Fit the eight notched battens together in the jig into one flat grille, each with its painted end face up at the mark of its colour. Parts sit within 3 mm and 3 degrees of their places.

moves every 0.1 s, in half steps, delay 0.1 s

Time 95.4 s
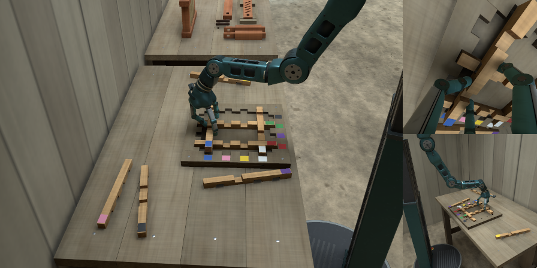C536 R499713555512599499599488492069t500495649i554531655m446531655e569642528

R500518500
R500514500
R500508500
hold
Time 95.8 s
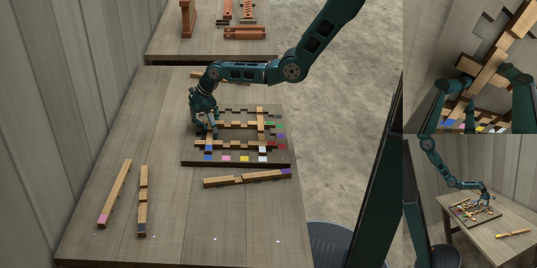C536 R499717555512599499599488492069t500495649i554531655m446531655e568641529

hold
Rt500495500i505503500m495503500
Rt500495499i506504499m494504499
Ri508505498m492505498
Rt500495501i507504499m494504499
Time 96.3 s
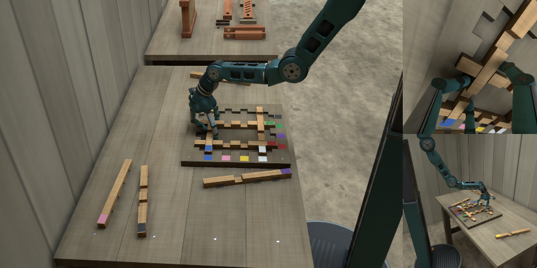C536 R499717555512599499599488492079t500491649i558534655m442533654e568641529

Rt500496502i506504498m495503499
Rt500497503i505503499m496503499
Rm496502499
Rt500499502i501501499
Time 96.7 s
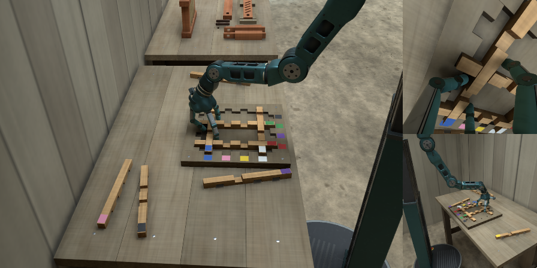C536 R499717555512599499599488492091t500488651i566538653m436537653e568641529

Rt500498503
Rt500497503
Rt500496502
Rt500494501
R500500500t500494500
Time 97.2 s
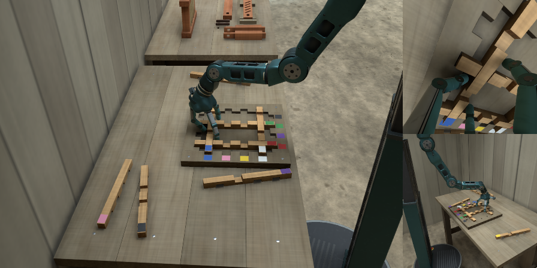C536 R499717555512599499599488492093t500488653i566538653m434538653e568641529

R498492501
R497478499t500495500
R497460499
R500448500t500502500
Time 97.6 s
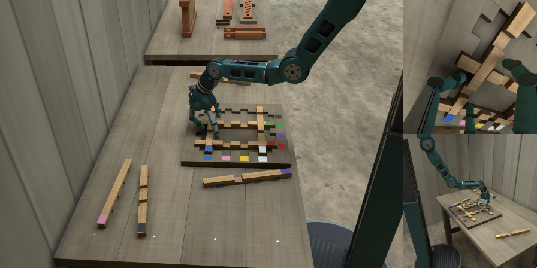C536 R499713555512599499599488492097t500482652i566538653m434538653e569641528

R501454502t500504500
R503468501
R500484500
hold
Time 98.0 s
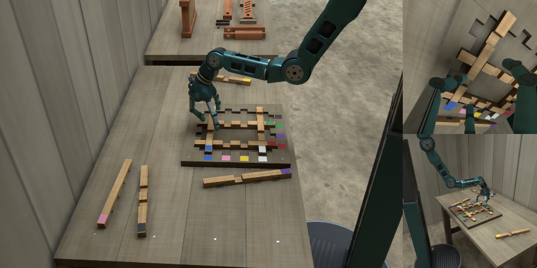C536 R499705555512599499599488492095t500485652i566538653m434538653e570642528

hold
hold
B501500501
B507500507
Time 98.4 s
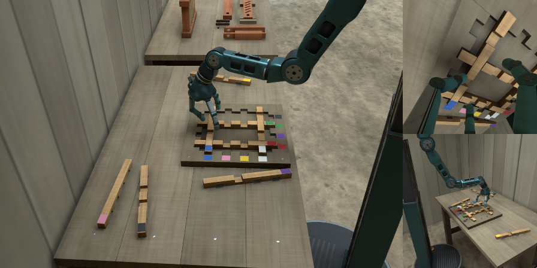C536 R499705555512599499599488492095t500486652i566538653m434538653e570642528

B520500520
B534501536
R490506502 B546502551
R487508501 B554503558
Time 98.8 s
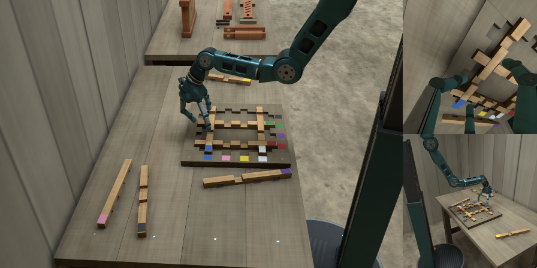C536 R487704551511599500599489498095t500486652i566538653m434538653e562642529

B559504562
R499500496 B560504563
B557504559
B551503552
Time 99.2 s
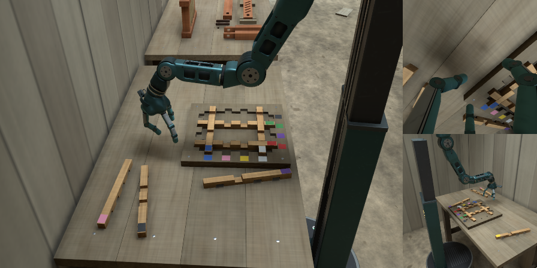C536 R456705535512599502598488516095t500486652i566538653m434538653e535642527

B541503541
B529502529
R504498502 B515502514
R508496503
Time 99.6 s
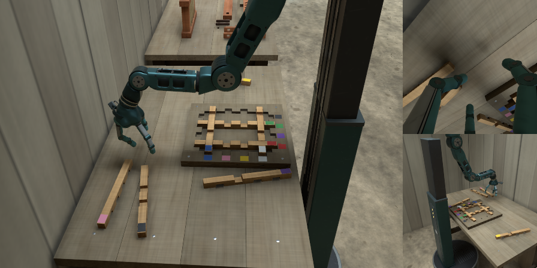C536 R438705522512599504595487528095t500486652i566538653m434538653e516642522

hold
hold
hold
hold
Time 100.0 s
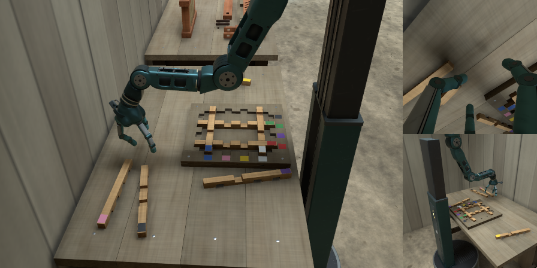C536 R440704522511599504595488528095t500486652i566538653m434538653e515642522

hold
hold
hold
B500500500
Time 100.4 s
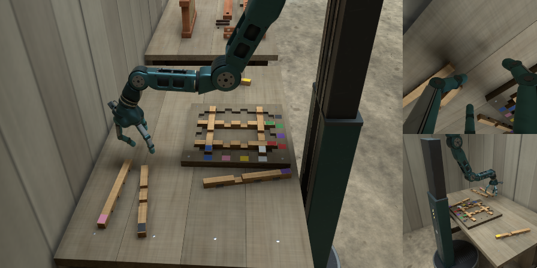C536 R439705522512599504595488528095t500486652i566538653m434538653e515642522

R502498496500494500500
R499500490500484500500
R498500480500470498500
R500500470502456496500
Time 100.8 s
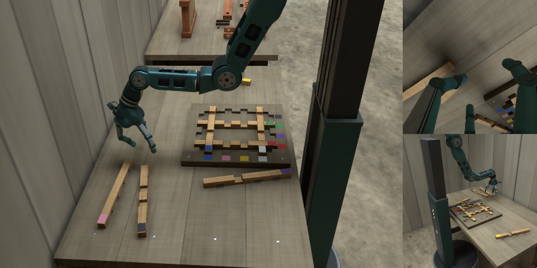C536 R439705521511599505593488535095t500486652i566538653m434538653e515642522

R503498460502440496500
R506500451502428496500
R506500449502420498500
R506500447504418498500
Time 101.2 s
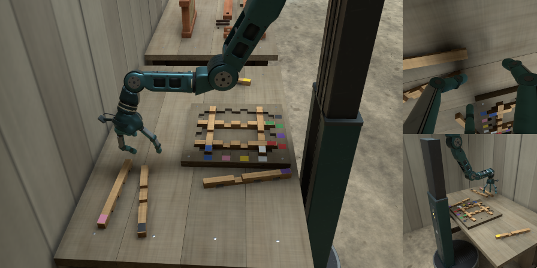C536 R440705512510599512566484574095t500486652i566538653m434538653e512641520

R508500447504418498500
R510498449504418498500
R512498449504418498500
R514500449504420500500
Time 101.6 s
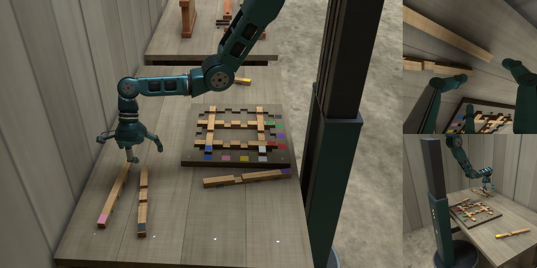C536 R442704501502598519510481598095t500486652i566538653m434538653e508638516

R514500451504420500500
R516500453504418502500
R518500452504418502500
R518498452504420502500
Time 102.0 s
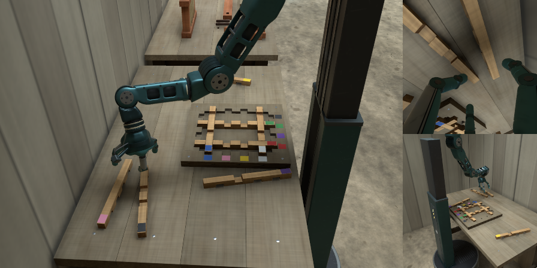C536 R445704490488597520452477584095t500486652i566538653m434538653e507637510

R518498452502420502500
R520500452502418504500
R520500456502420504500
R521502458502424504500
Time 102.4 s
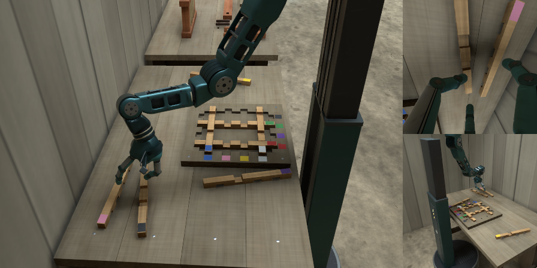C536 R449704479476596511412474540095t500486652i566538653m434538653e508637504

R519514464500434504500
R516526473500448502500
R510530481500464502500
R507526487500478502500
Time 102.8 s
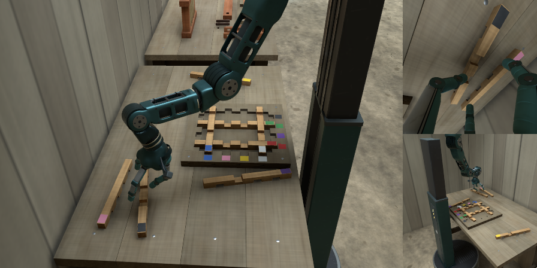C536 R453708472471596500404471498095t500486652i566538653m434538653e511637501

R504514496500490500500
R500504500
hold
hold
R494502504500502500500
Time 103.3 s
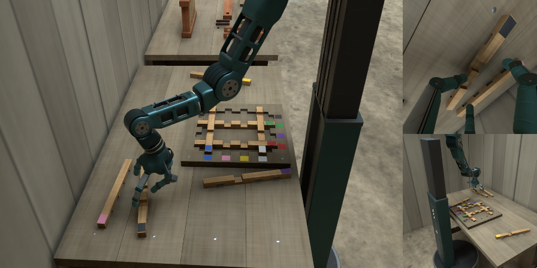C536 R453711471471596497405471491095t500486652i566538653m434538653e511637500

R491506509500504500500
R493512507
R498520502
R500530500
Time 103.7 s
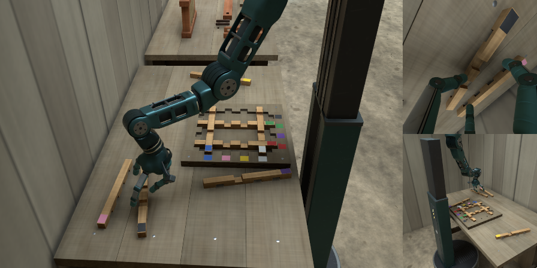C536 R452712472471596498405471493095t500486652i566538653m434538653e509637500

R500538500
R500532498
R500522500
R500512500
